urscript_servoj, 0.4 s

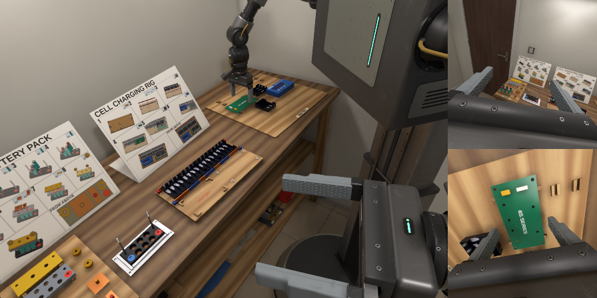R joints 68 86 -124 93 -34 -4 -120, 239 -642 56, 0 -1 -100, 57 -82 1, 96. L joints -3 45 55 139 -68 6 -97, 433 399 505, 85 -52 -7, -52 -85 -5, 110. Torso joints 935. Base. Camera 504 573 759, -9 -77 -63, -97 20 -10
servoj([1.1845, 1.5096, -2.1666, 1.6151, -0.5882, -0.0668, -2.0996]) # right
rq_move(33) # right
servoj([-0.0502, 0.7819, 0.9685, 2.4176, -1.1909, 0.1068, -1.6873]) # left
rq_move(0) # left
set_torso([0.935])
set_base([0.000, 0.000, 0.0000])

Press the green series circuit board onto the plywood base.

servoj([1.1412, 1.4717, -2.1844, 1.5826, -0.5262, -0.0579, -2.0855]) # right
set_base([0.000, 0.000, 0.0003])
